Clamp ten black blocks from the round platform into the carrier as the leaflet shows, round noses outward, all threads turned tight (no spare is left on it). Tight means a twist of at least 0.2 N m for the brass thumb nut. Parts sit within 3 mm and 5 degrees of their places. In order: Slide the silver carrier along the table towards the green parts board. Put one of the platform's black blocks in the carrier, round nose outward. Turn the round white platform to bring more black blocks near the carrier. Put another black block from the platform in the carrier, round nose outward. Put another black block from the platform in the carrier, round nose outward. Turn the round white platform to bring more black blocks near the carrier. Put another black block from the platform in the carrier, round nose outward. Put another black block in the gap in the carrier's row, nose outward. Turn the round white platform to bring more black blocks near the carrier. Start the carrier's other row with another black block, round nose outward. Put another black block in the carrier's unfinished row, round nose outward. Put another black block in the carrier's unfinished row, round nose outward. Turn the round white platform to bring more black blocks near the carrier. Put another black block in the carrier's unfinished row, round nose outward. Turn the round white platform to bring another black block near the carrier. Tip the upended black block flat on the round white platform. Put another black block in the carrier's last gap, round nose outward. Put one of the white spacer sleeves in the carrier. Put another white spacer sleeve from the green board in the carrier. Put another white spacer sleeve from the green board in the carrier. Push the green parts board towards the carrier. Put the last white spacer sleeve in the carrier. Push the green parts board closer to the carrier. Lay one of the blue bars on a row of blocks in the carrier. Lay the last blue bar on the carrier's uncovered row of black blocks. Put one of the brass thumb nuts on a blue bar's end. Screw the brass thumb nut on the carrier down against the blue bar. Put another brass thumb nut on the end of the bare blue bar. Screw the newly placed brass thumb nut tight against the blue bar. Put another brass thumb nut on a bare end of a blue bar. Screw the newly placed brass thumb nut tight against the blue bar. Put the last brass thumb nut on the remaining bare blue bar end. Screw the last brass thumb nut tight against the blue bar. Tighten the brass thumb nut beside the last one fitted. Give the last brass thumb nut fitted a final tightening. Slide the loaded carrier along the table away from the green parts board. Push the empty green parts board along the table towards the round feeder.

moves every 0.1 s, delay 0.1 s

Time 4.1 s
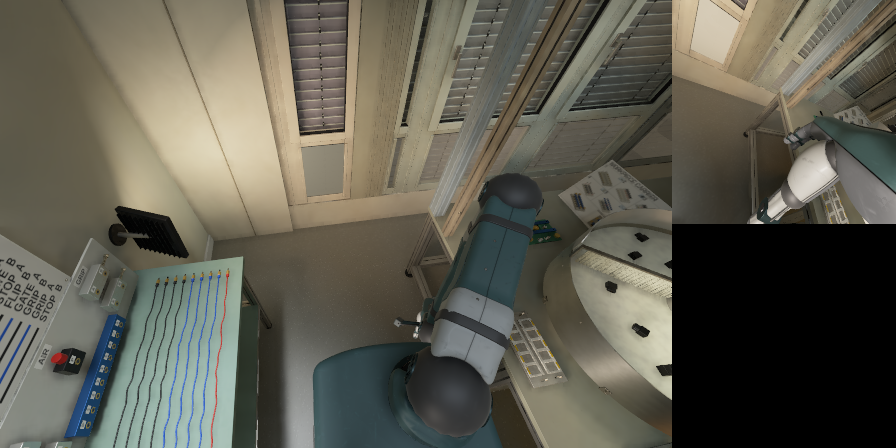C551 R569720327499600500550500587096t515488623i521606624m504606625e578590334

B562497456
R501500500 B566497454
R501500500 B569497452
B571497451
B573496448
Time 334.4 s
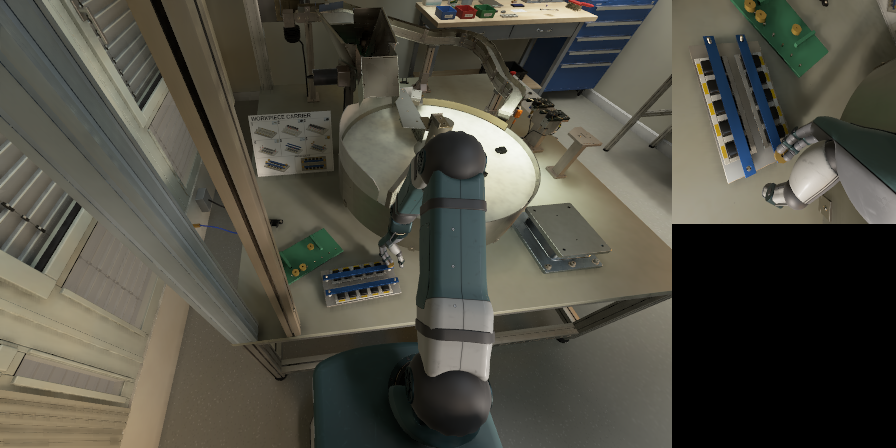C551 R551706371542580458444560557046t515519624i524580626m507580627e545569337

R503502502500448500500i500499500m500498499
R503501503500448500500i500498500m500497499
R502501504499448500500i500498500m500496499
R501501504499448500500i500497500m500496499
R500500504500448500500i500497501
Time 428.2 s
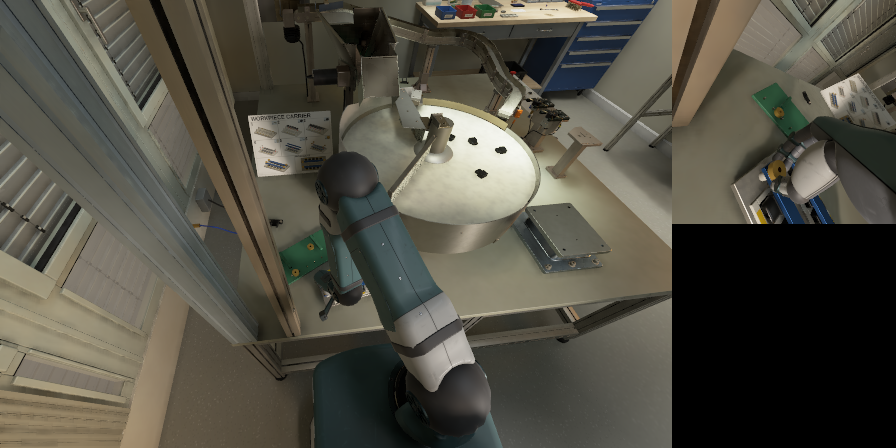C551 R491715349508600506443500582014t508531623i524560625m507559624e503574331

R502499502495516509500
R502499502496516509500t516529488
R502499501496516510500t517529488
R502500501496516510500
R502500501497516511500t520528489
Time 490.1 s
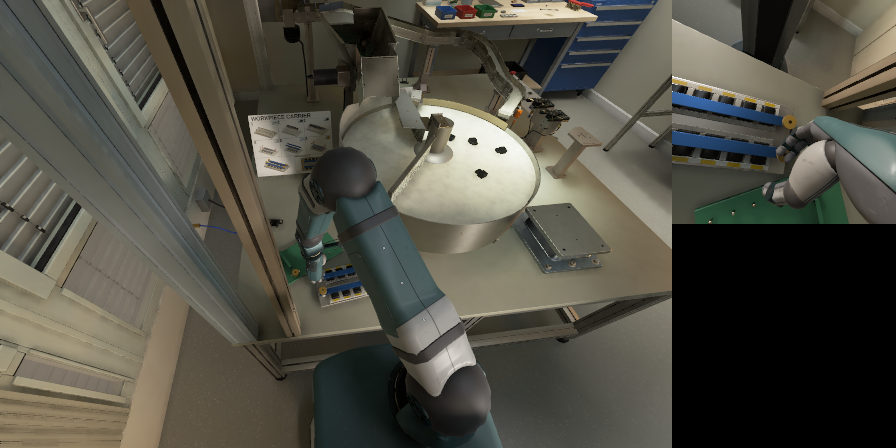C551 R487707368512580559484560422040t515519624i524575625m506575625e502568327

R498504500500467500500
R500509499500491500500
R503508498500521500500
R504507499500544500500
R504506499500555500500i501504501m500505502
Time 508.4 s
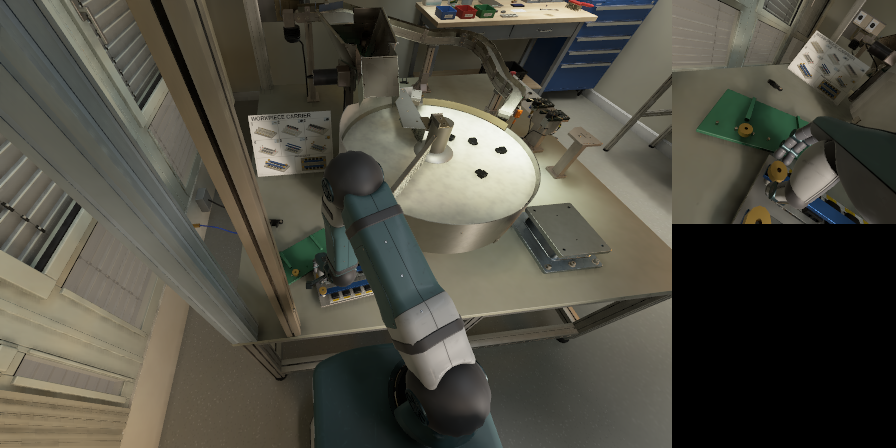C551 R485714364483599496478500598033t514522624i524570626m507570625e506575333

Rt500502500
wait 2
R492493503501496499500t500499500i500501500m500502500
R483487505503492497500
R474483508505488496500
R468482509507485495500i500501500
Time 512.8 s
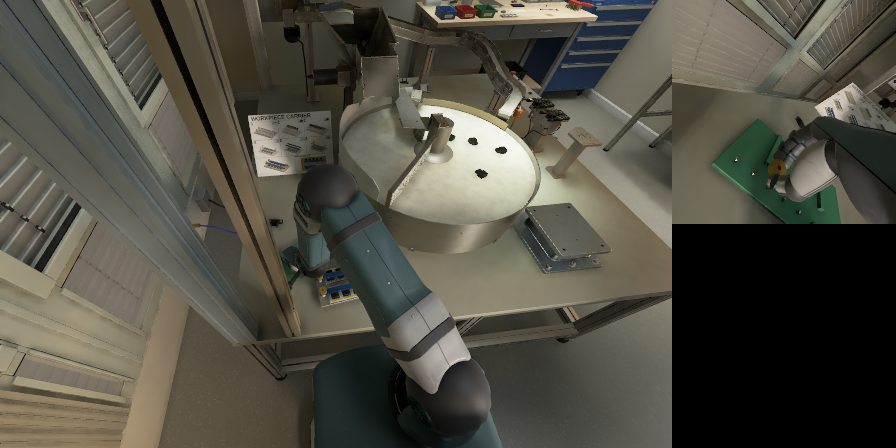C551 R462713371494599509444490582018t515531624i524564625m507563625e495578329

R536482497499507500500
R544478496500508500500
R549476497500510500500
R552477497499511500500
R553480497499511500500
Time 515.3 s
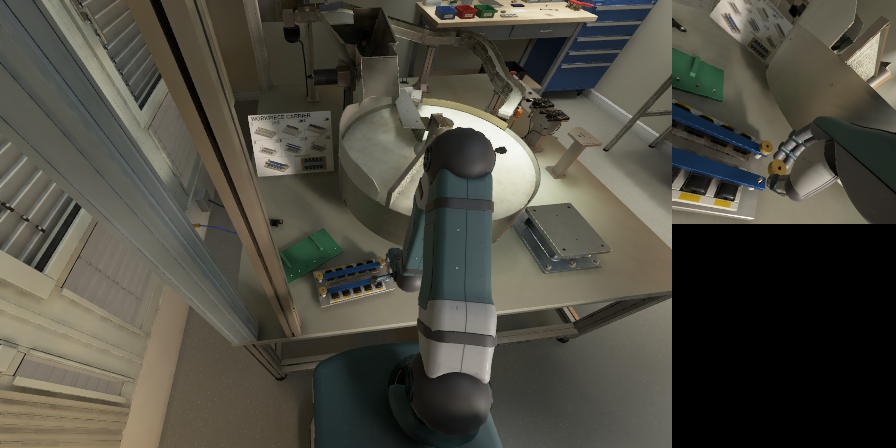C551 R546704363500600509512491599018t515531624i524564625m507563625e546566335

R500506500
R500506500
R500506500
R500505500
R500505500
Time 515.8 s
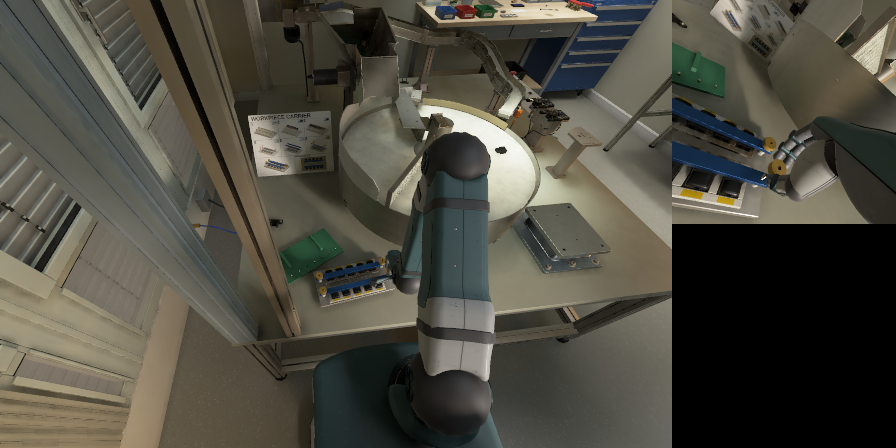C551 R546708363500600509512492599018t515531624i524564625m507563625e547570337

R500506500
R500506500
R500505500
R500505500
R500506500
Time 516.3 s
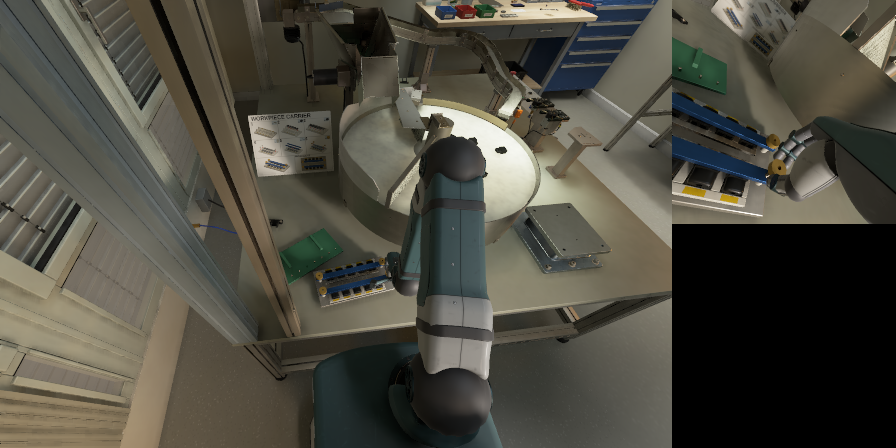C551 R546711363500600509512492599018t515531624i524564625m507563625e547573339

R500506500
R500506500
R500504500t499511497m499496499
R500499500
hold
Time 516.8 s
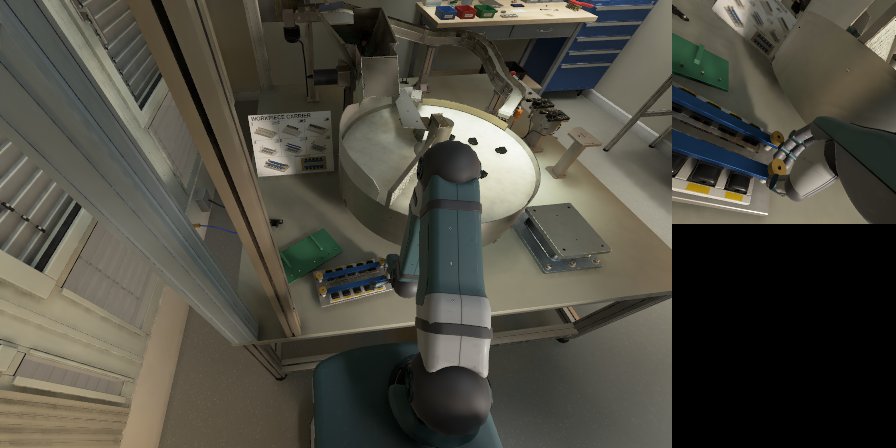C551 R545713363500600509512491599018t516531624i524564625m507563624e547576341

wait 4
Rt500509498i499495499m500497499
R501499500t500503500i500498500m500499500
R501498500t500499500i500501500m500501500
R501496500t500497500i500503500m500503500
R500487500t500495500i500505500m500505500
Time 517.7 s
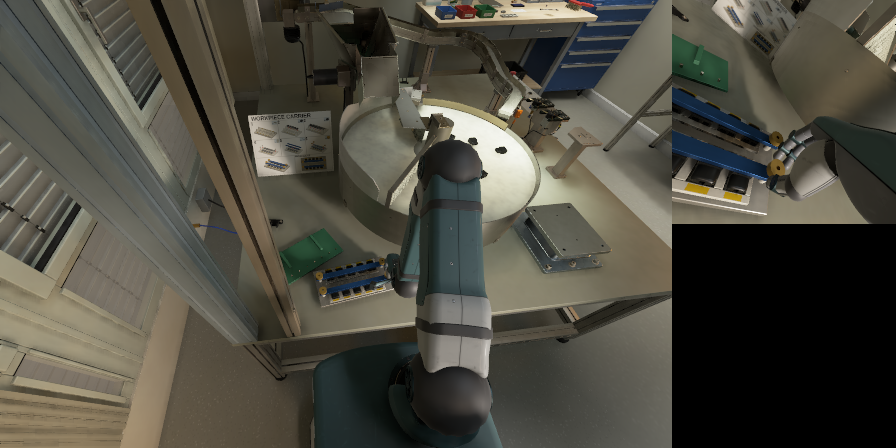C551 R546713363500600509512491599020t515529625i524565625m506563625e547575340

R500479500499500500500t500489500i500510500m500510500
R500480501494500500500t500491500i500507500
R500486502489500501500t500494500
R499493503485500501500
R499497503482500502500
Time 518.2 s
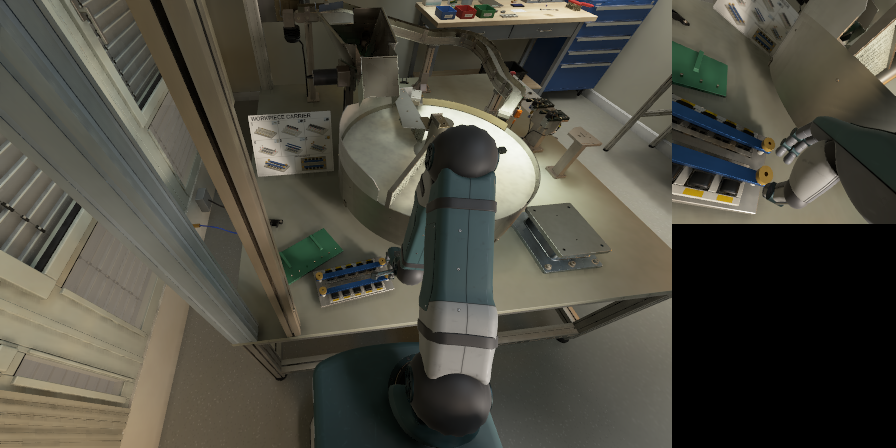C551 R546705364499600498512502599039t515519625i524574625m506573625e546564334

R500499504481500502500
R500499504481500502500
R500499503480499502500
R500499503480499502500
R500500503481500502500
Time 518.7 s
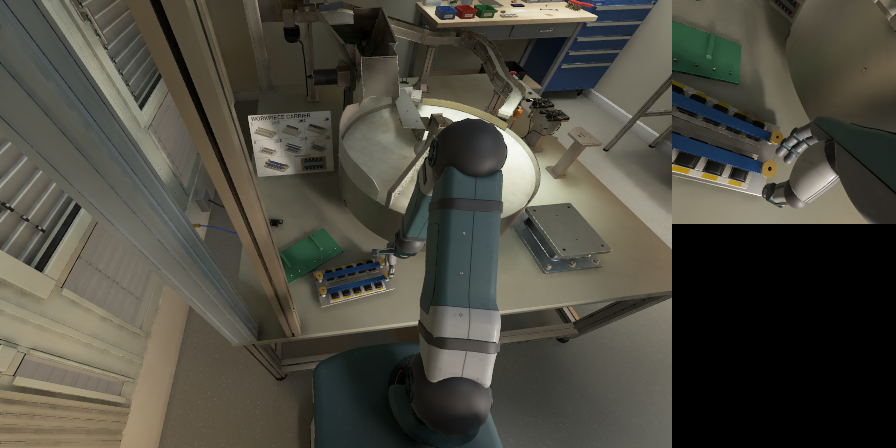C551 R545704364495593464511536592040t515519625i524574625m506574625e546560330

R500501503482500502500
R499501502485500501500
R499500501489500501500
R500500500494500501500
hold
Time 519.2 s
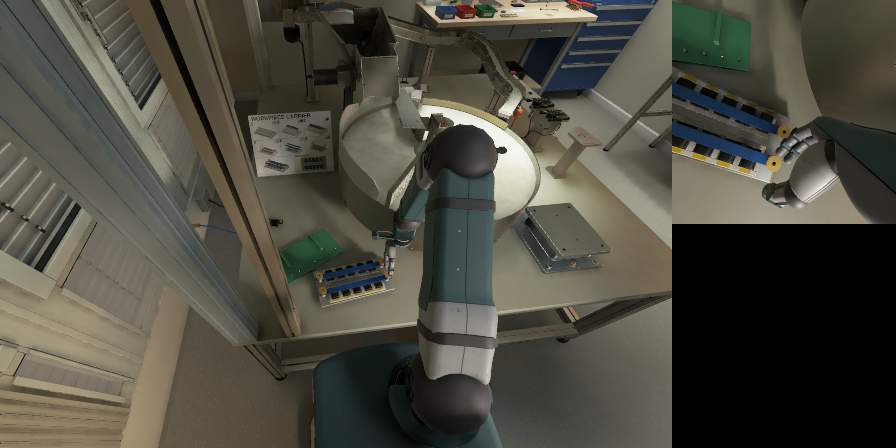C551 R545704364493580441509560580040t515519625i524574625m506574625e546564334

R500500500500500500500
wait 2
R500502495
R499504491
R499505489
R498505489
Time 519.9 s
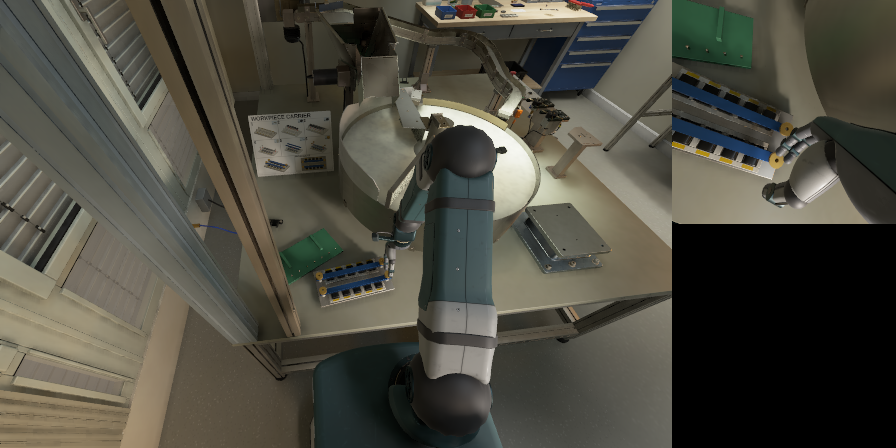C551 R545705362493580440509560579040t515519625i524574625m506574625e546565334

R499507493
R500508497500503500500
R499505500500522500500
R497503500500543500500i500503501m501502501
R497503501499554500500m501503502
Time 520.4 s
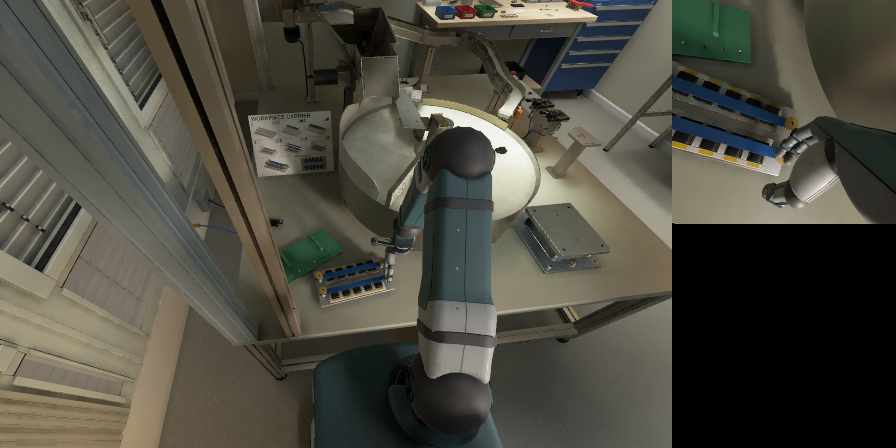C551 R544707360486580442519560578038t515519625i524571625m506572624e546566335

R497503502499556500500i500505501m501504502
R497503503499555500500i500506501
R498503503499555500500i500507501m500506502
R499503504499554500500
R500503504500553500500i501508501m501507502
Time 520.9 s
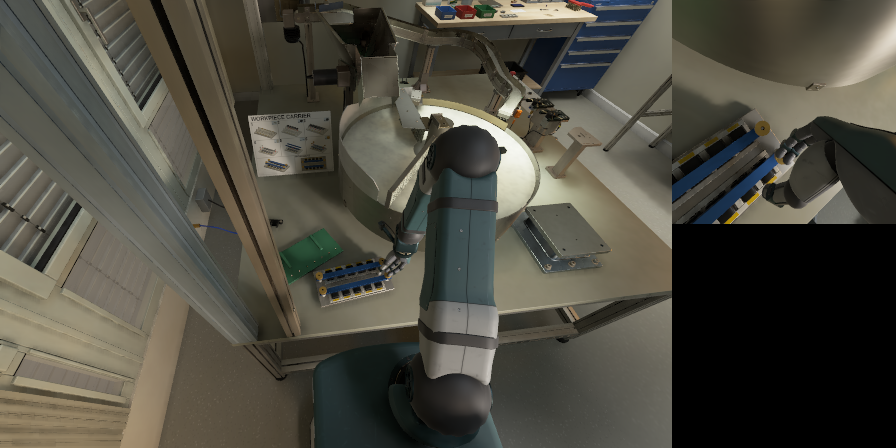C551 R541707363443580480575560527037t515519625i523571625m506571624e547564334

R501503504500553500500m501507502
R501503504500553500500i501509501m501508502
R502503504500553500500i501510501m501508502
R503503504500549500500i502510501m501509502
R502503503500531500500
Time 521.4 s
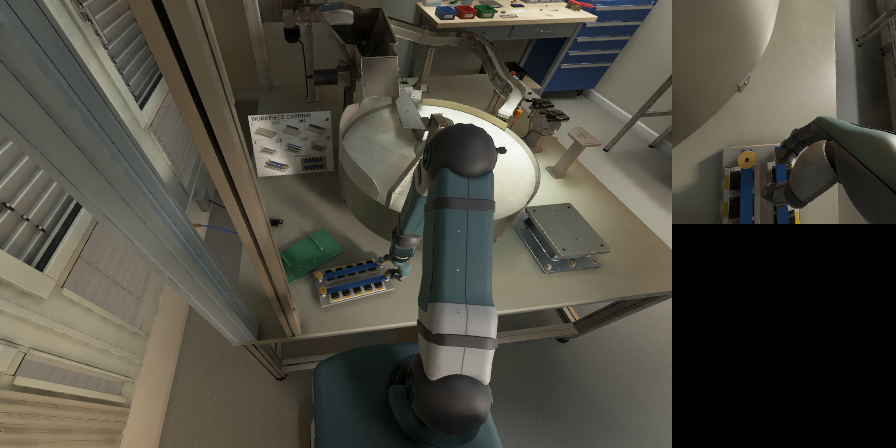C551 R542707367451580535565560454038t515519625i523572625m506572625e545563333

R501504502500512500500i502510501
Ri502510501m501509503
Ri502511501
R500503502
R500500502
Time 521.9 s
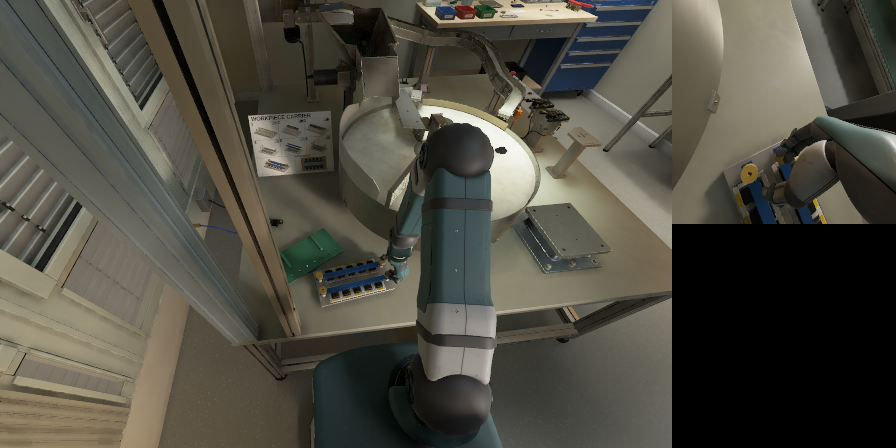C551 R543707368463580547550560437039t515519625i523573625m506573625e544563334

R501497502501497500500i502511500m501509502
R500498501501479500500m501508501
R498500499500459500500
R497501497500448500500i501503500m500503500
R497501497500445500500i501501501m500501500
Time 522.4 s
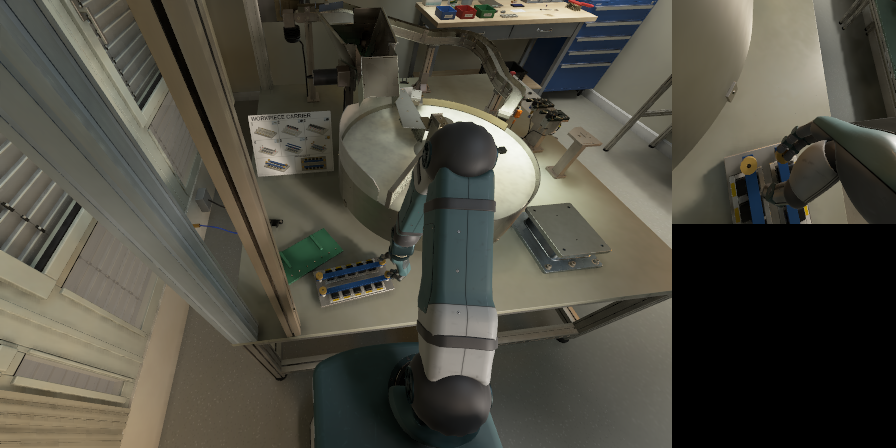C551 R542705367451580534565560454046t515519625i525580625m507579627e544562333

R498501497501445500500i500499501m500499500
R499501496501445500500i500498500m500498499
R499501496500445500500i500498500m500496499
R500501496500444500500i500497500m499495499
R501500496500444500500i499497500
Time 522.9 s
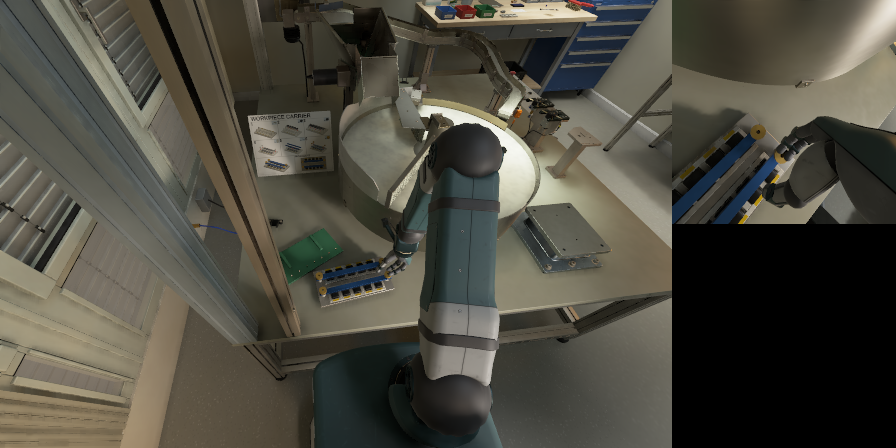C551 R541706363444580477574560530045t515519625i525579626m507578626e547563333

R502500495500444500500i499496500
R503500496500444500500
R504500497500443500500
R505500499500442500500
R506500499500442500500
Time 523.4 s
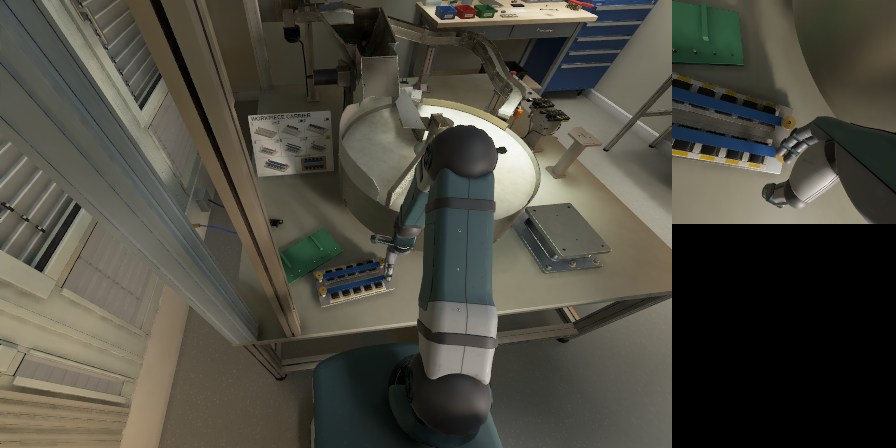C551 R544706359491580440512560579041t515519625i524574626m506575626e546565334

R505500500500442500500
R505500501500442500500
R504500502500442500500
R504500503500442500500
R503500504500442500500
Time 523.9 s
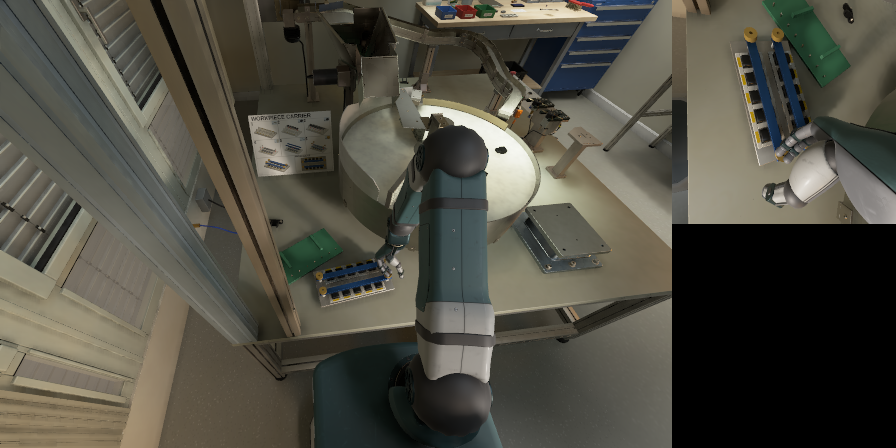C551 R549706360548580464437560549041t515519625i524574626m506575626e543565334

R503500504500443500500
R502500504500443500500
R501500505500443500500
R499500505500444500500
R498500505500445500500
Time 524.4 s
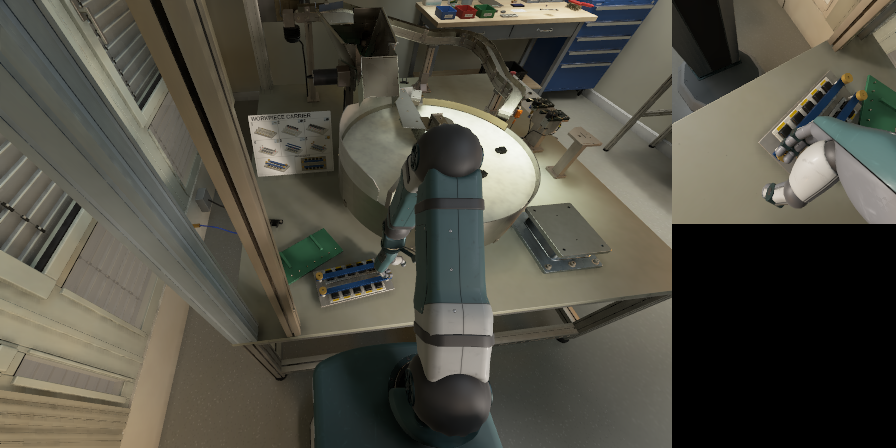C551 R550706365555580524426560469041t515519625i524574626m506575626e540564334

R497500504500445500500
R497501503500449500500
R498504501500468500500
R500507499500491500500
R501506498500520500500
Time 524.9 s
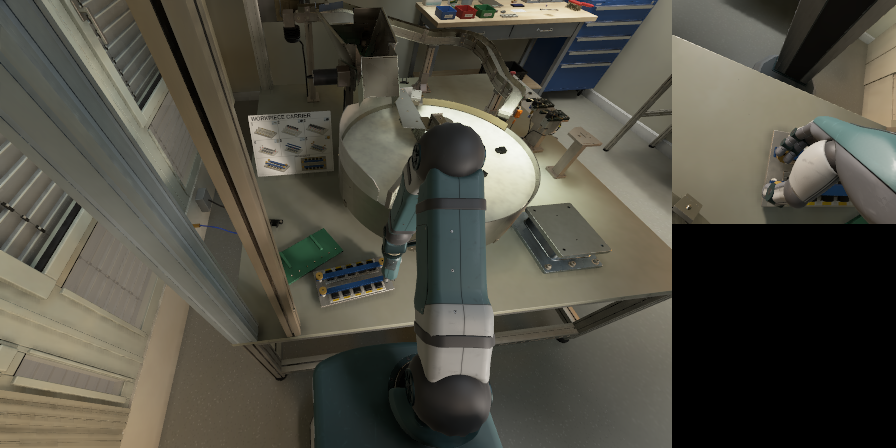C551 R548706368517580558477560424040t515519625i524574626m506574626e541563333

R503504498500543500500m501502500
R503503498500554500500i501504500m501504501
R503503497500556500500i501505500
R502503496500557500500i501506500m500505501
R502503496500558500500m500505502
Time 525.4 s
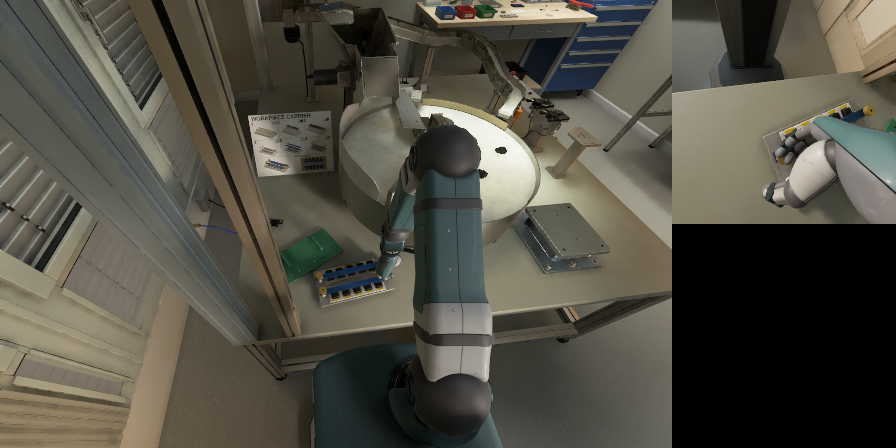C551 R550707366550580533434560455038t515519625i524571625m506572624e540565335

R501503496500558500500i500506501
R500504496500558500500i500506501m500505502
R499504496501559500500
R499504497500560500500i501506501m500505502
R498504498500560500500i501507501m500506502
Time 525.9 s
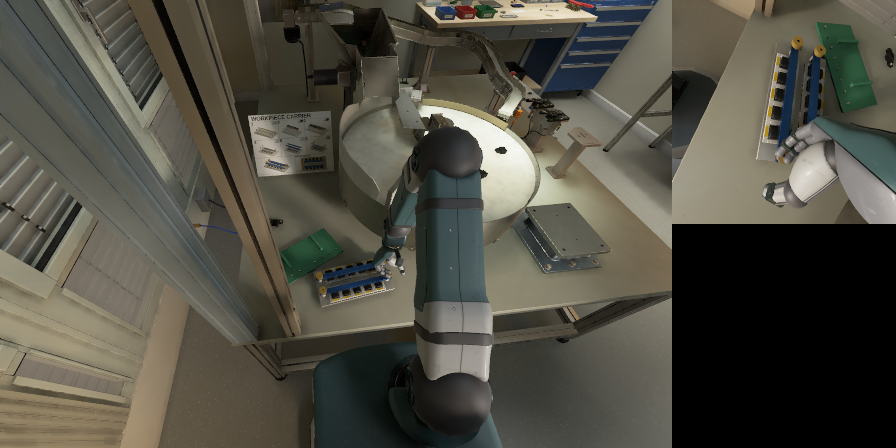C551 R549707361554580474428560535039t515519625i524573625m506573624e542566335

R498504498500560500500
R497504499500560500500
R497504500500560500500i500507501m500506502
R497504501499559500500
R498504502499559500500i500508502
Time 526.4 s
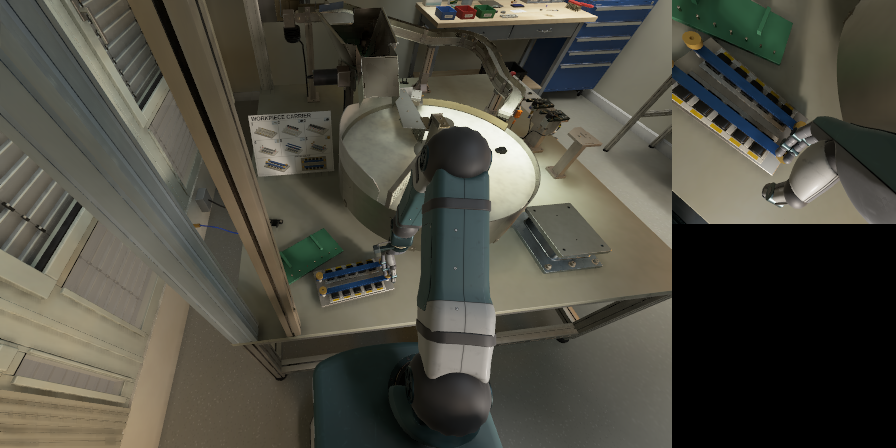C551 R545707359503580440496560580039t515519625i524573625m507573625e545566335

R498504502499559500500i500508501m499507503
R498504502500559500500i500509501
R499504503499558500500i500510501
R499504503499557500500i501510501
R500505503499556500500m499508502
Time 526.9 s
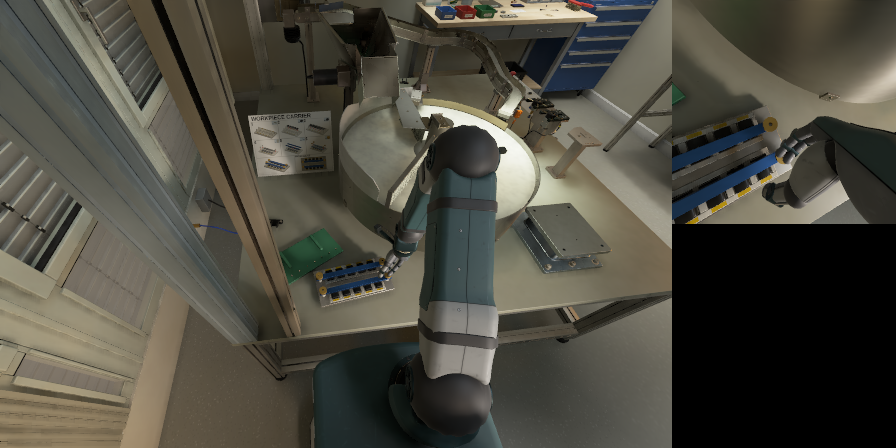C551 R541707362450580468567560544039t515519625i523573625m507573625e547564334

R501505503499556500500i502511501m499509502
R502505503499556500500i502511500
R502504503499555500500m499510502
R503504502499554500500i502512500
R503505502499551500500i502511501m499510502
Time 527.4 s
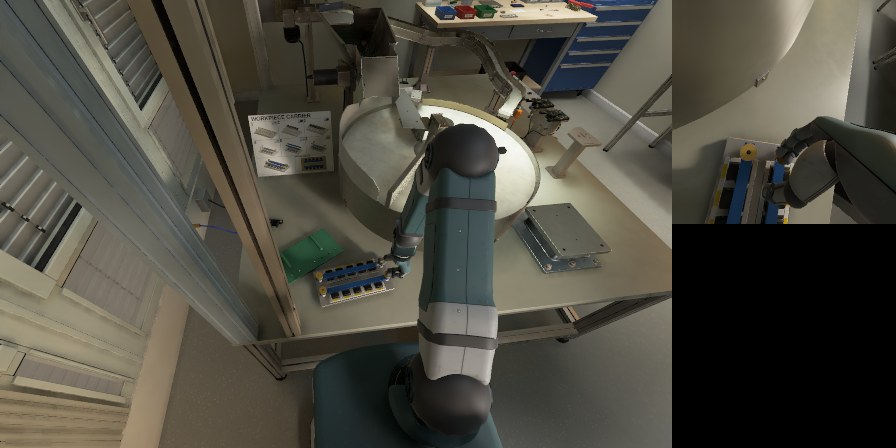C551 R542707367445580525573560468039t515519625i523573625m506573626e545563333

R502505501500533500500m500510502
R501505500500513500500i503511501m500511502
R500505500m500511501
hold
R500504500500501500500
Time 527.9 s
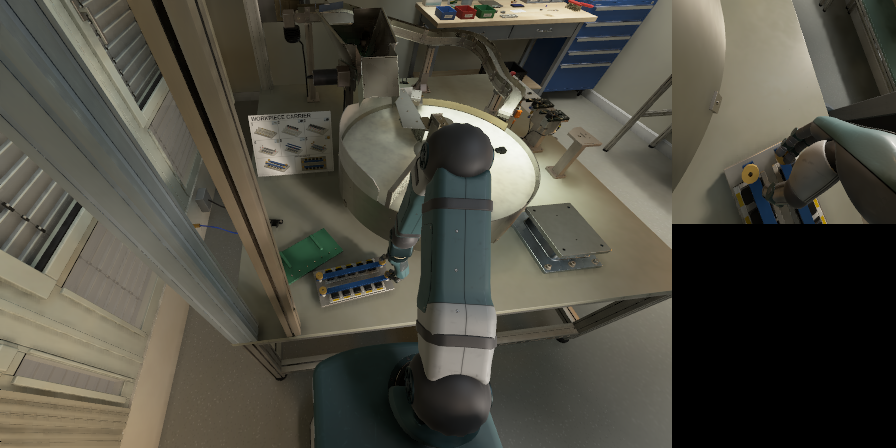C551 R543707368462580547550560438040t515519625i524574625m506573625e544563334

R500501501m500511502
R500498501500497500500i503511501
R499498500500479500500
R498500498500460500500m501506501
R498501498500449500500i501505501m501503501
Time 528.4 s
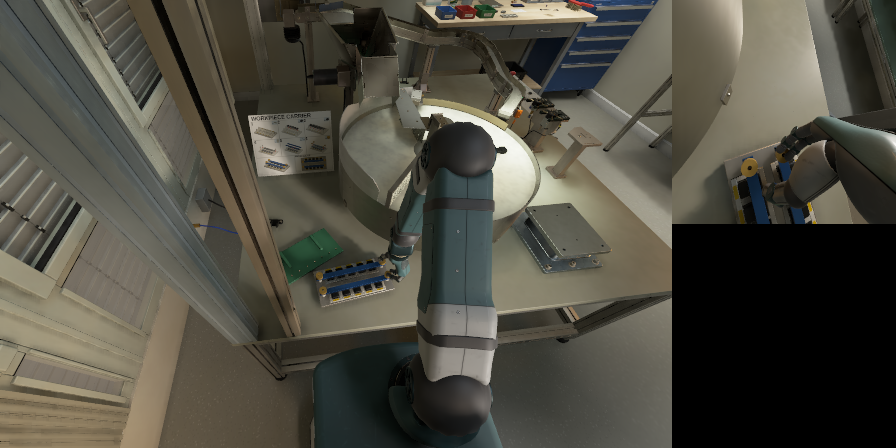C551 R542706368454580538562560449046t515519625i525580626m506580626e544562333

R498501497501446500500i500503500m501501500
R498502497501446500500i500501500m500499500
R498502497500446500500i499500500m500498499
R499502496500445500500i499499500m500496499
R500502496500445500500i499498500m500495499
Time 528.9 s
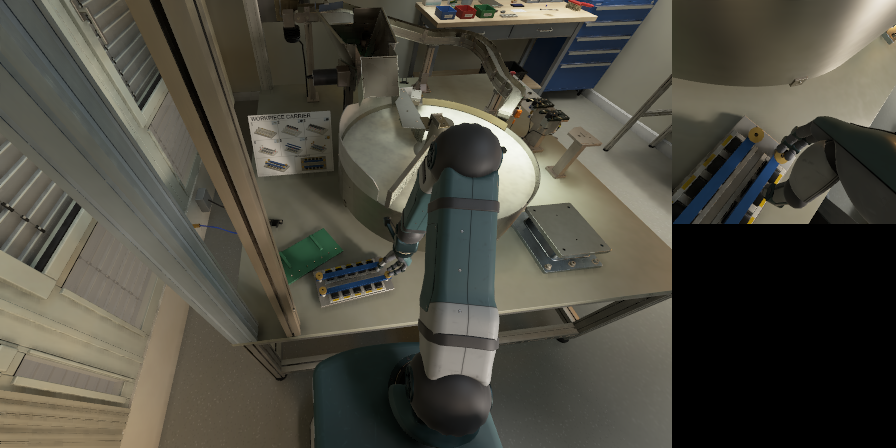C551 R541706363442580483576560523046t515519625i525580626m507580626e546563333

R501501495500444500500i500497500
R502501495500444500500i500497500m500497500
R503500496500443500500i500497500
R504500497500443500500i500497500m500499500
R505500499500443500500
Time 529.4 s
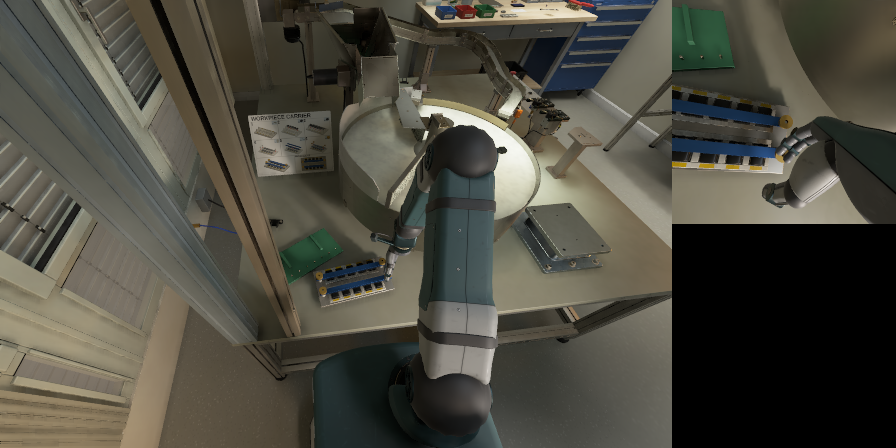C551 R543706359485580442520560577041t515519625i524576626m507575626e546565334

R505500499500442500500
R505500500500442500500
R505500501500442500500
R505500502500442500500
R504500503500442500500
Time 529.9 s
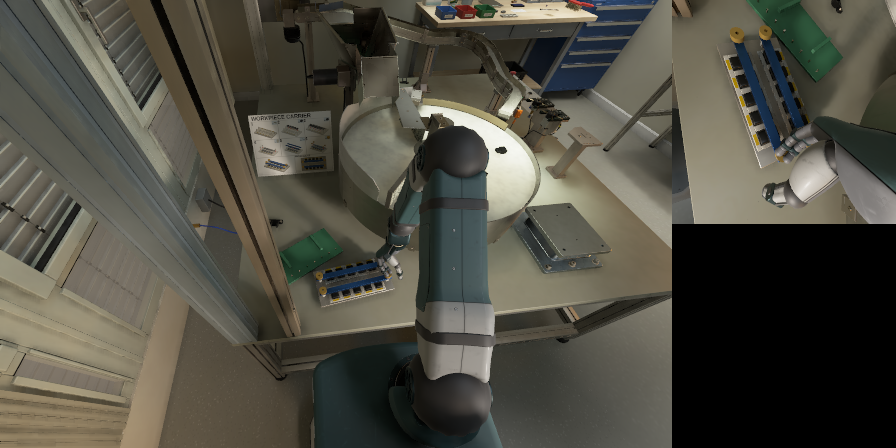C551 R548706360544580459442560555040t515519625i524574626m507575626e543565335

R503500504500442500500
R502500504500442500500
R502500505500443500500
R501500505500444500500
R499500505500444500500
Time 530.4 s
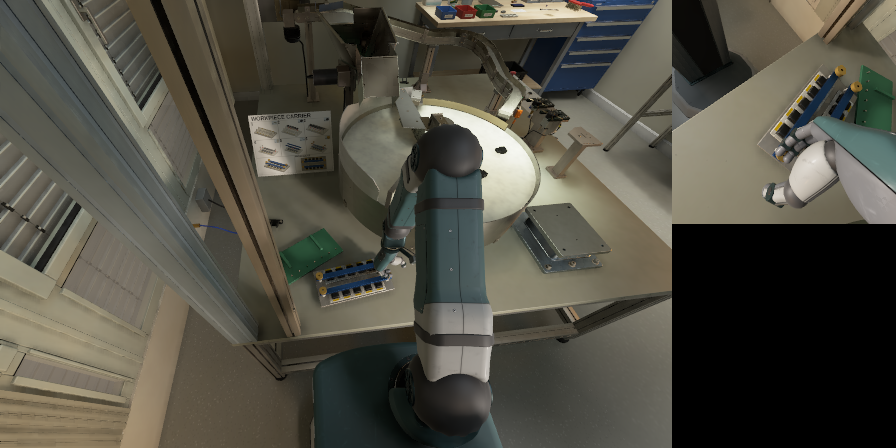C551 R550706365558580518424560477040t515519625i524574626m507575626e540564334

R498500504500444500500
R498500504500445500500
R497501503500449500500
R498504502500468500500
R499507499500492500500
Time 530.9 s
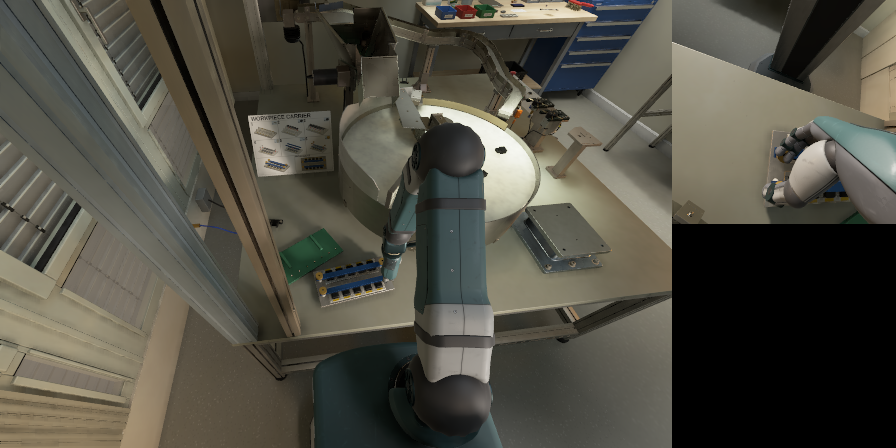C551 R548706368519580557475560424040t515519625i524574626m507575626e540563333

R501506498500520500500
R503504498500542500500i500503500
R503503498500554500500i500505500m500504501
R503503497500557500500i500506500
R502503496500557500500m500505501
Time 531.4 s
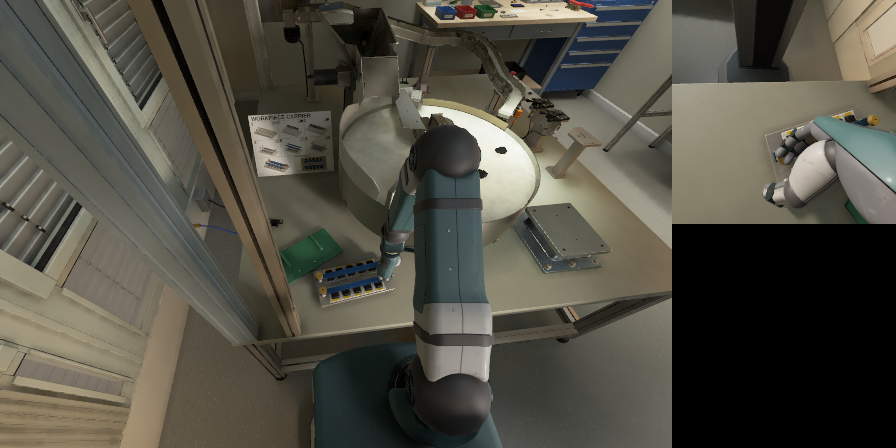C551 R549707366546580538439560449037t515519625i524571625m506572624e540565335

R501503496500558500500i500506501
R501504496501558500500i501506501m500505502
R500504496501558500500i501506501m500506502
R499504497500559500500i501507501
R499504497500560500500m500506502
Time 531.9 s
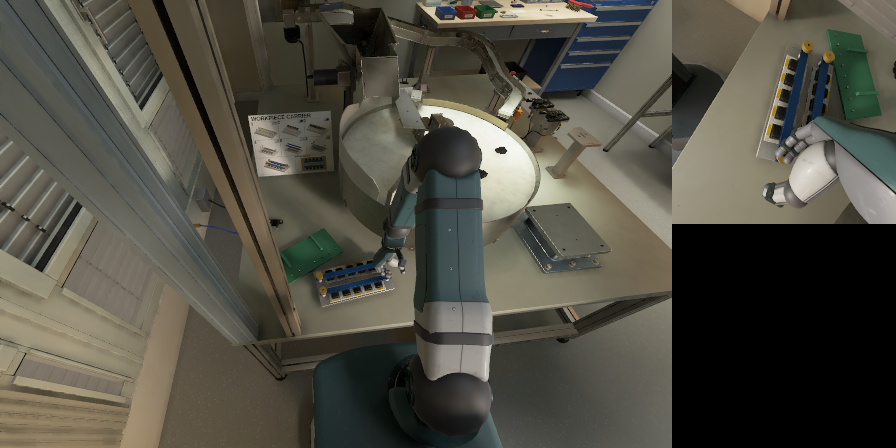C551 R549707362557580480425560527039t515519625i523572625m506573624e541566336

R498504498500560500500i501507501
R497504498500560500500i501508501
R497504499500560500500m500506503
R497504500500560500500
R497505501499559500500i500508501m499507503
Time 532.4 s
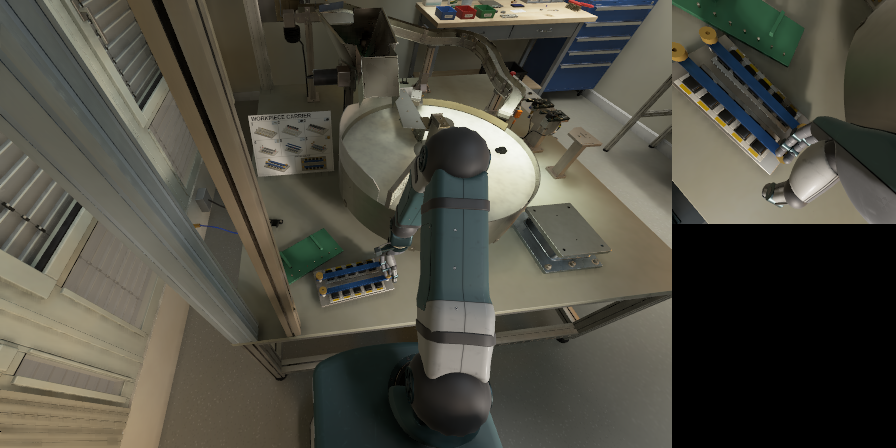C551 R545707359510580441487560579039t515519625i524573625m507573625e544566335

R498505502499559500500i500509501
R498504502499559500500m499508502
R498504502499559500500m499509502
R499504503499558500500i501510501
R500505503499557500500m499509502
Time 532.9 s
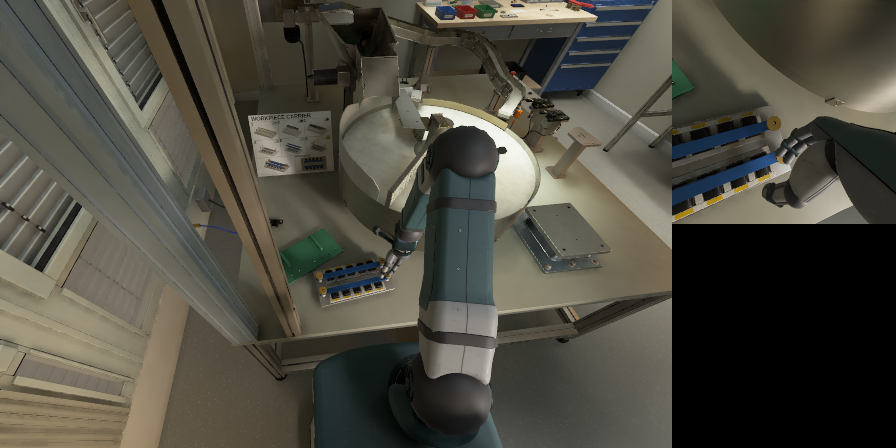C551 R541707362453580462562560551039t515519625i523573625m507572625e547565334

R500505503499556500500m499510502
R501504503499556500500i501511501
R502504503499555500500i502511501m499511502
R502505503499555500500i502512501
R503505502499555500500
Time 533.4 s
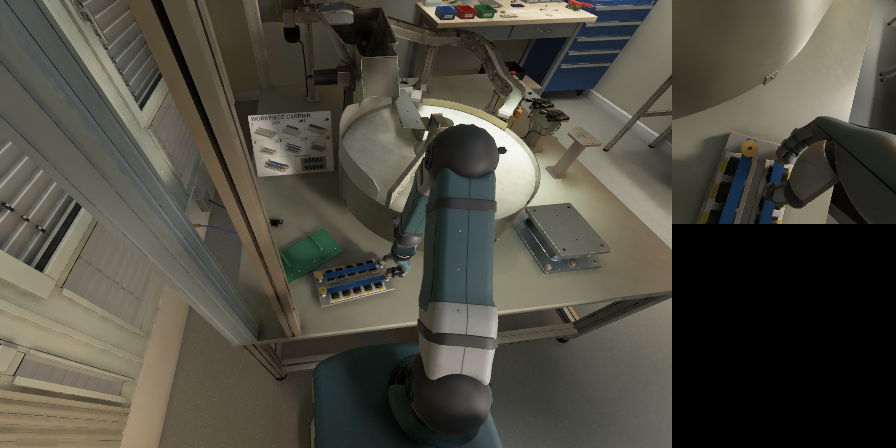C551 R541707366443580519576560476039t515519625i523573625m506573625e546564334

R503505502500551500500m500511502
R502505501500533500500
Ri503512501
R500505500i503512501m500511502
R500505500500501500500
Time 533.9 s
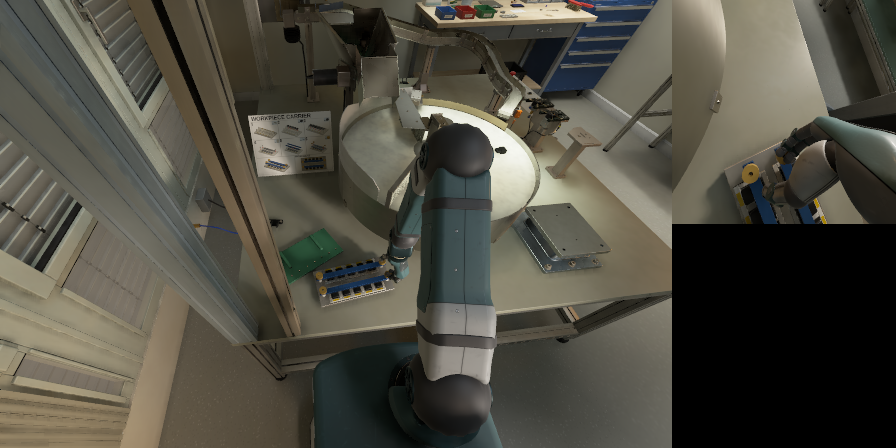C551 R543707368462580547550560438039t515519625i523573625m506574625e544563334

hold
Ri503513501m500512502
R500501500
R500498501500497500500
R500498500500479500500
R499500498500460500500i502509500m501507501
R498501497500449500500i502506500m501504501
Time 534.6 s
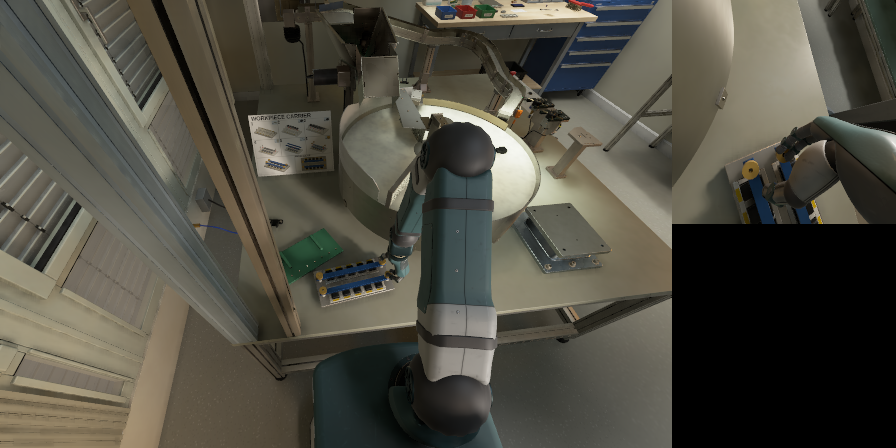C551 R543706368457580542557560444046t515519625i525579626m506580627e544562333

R497502497500447500500i501504500m501501500
R498502497500446500500i500502500m500499500
R499503496501446500500i500500499m500498499
R499502496501445500500i500499500m500495499
R499502495500444500500i500498500m500494499
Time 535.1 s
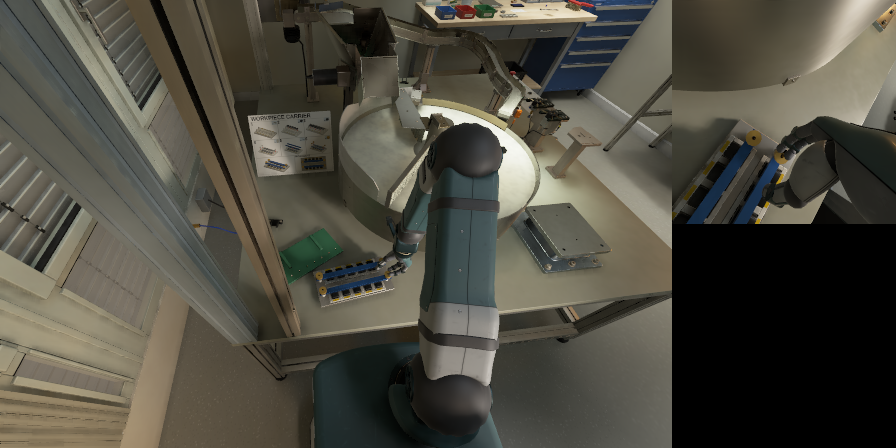C551 R541706364441580489578560515047t515519625i525581626m507581627e546563333

R501501496500444500500i499497500
R502501496500444500500i499497500
R503501496500443500500i499497500
R504500497500443500500i499497500
R505500499500443500500
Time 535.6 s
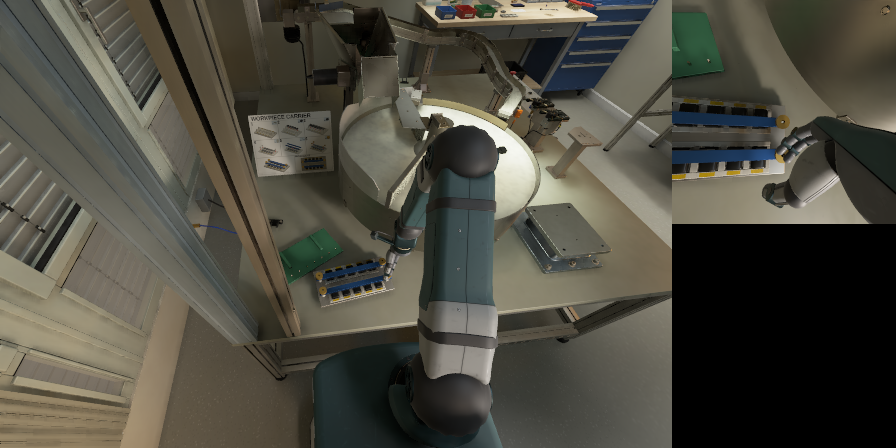C551 R543706360479580444528560575042t515519625i524577626m507575626e546565334

R505500499500442500500
R505500500500442500500
R505500501500442500500
R505500502500442500500
R504500503500442500500
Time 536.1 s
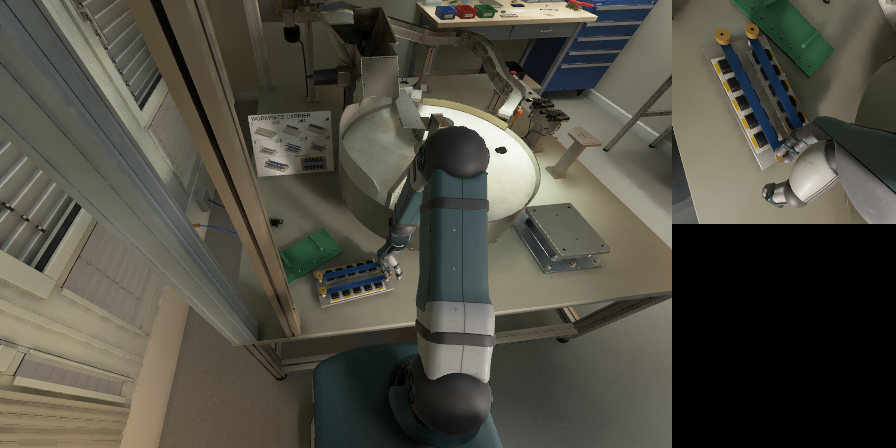C551 R548706360539580454448560561041t515519625i524575626m507575626e543565335

R503500504500442500500
R502500504499443500500
R502500504500443500500
R501500505500443500500
R499500505500444500500
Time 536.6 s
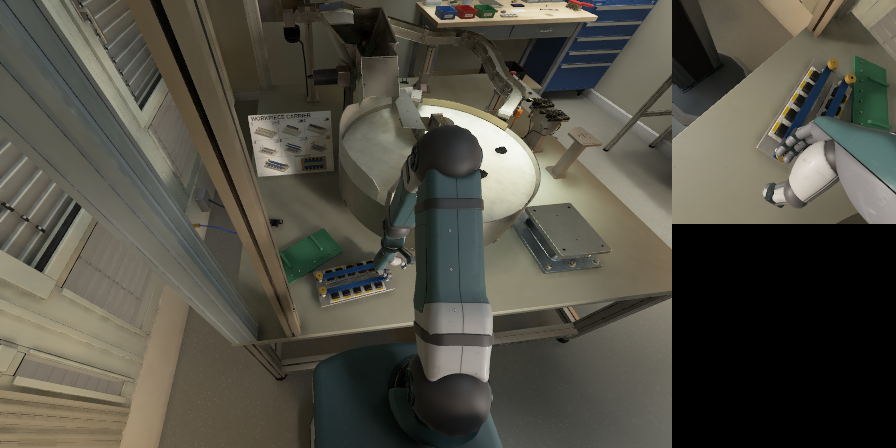C551 R550706364559580512422560485041t515519625i524575626m507575626e541564334

R498500504500445500500
R498500504500445500500
R497501503500449500500
R498504502500468500500
R499507499500491500500
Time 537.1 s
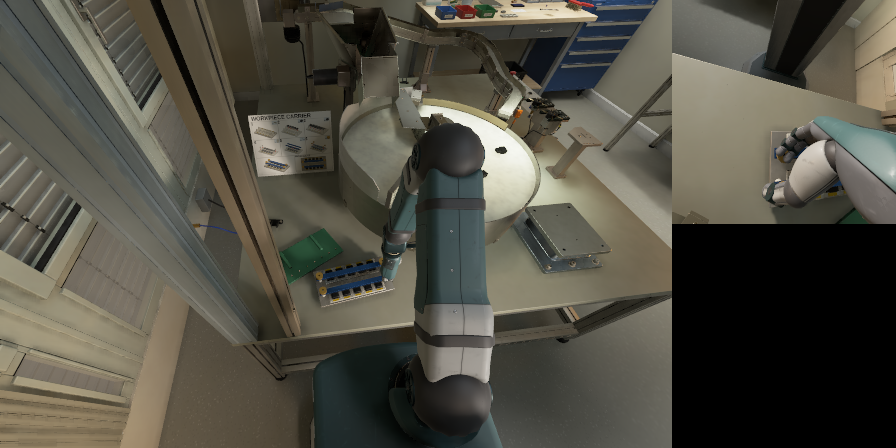C551 R548706368522580556470560426041t515519625i524575626m507575626e540563333

R501506498500520500500
R503504498500543500500
R503503498500554500500
R503503497500556500500i501505501m500504501
R502503497501557500500m500505502
